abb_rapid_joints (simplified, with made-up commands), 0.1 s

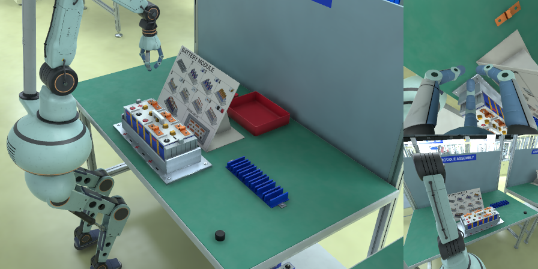R joints -3 2 114 0 53 75, 378 22 178, -1 1 -100, 31 -95 -2, 24, tips 0 -20 146, 17 10 146, -18 10 146. Torso joints 206. Base. Camera -512 -1766 1153, 45 70 -56, 84 -54 0
MoveAbsJ [-2.9,2.4,114.4,0.4,53.4,74.7], v10, fine, tool0;
g_MoveTo 24.5;
Set_thumb [0.0,-20.3,146.2];
Set_index [17.4,10.1,146.3];
Set_middle [-17.6,10.0,146.3];
Set_torso [205.8];
Set_base [0.0,0.0,0.0];

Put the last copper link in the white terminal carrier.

MoveAbsJ [-2.8,2.4,114.3,0.4,53.4,74.7], v40, fine, tool0;
g_MoveTo 24.4;
Set_thumb [0.0,-20.5,146.3];
Set_index [17.2,9.8,146.0];
Set_middle [-18.3,10.5,145.7];
Set_base [-0.2,7.0,0.0];
